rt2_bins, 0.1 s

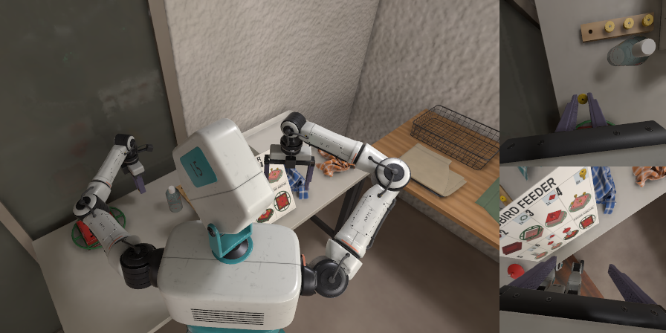R 414 -151 299, 0 0 -100, 0 -100 0, 128. L 552 460 93, 1 0 -100, -74 -68 0, 24. Base. Camera -359 -70 1120, 72 4 -69, 6 -100 0

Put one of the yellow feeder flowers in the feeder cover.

0 128 128 128 128 128 128 0 122 139 128 128 130 128 255 128 128 128
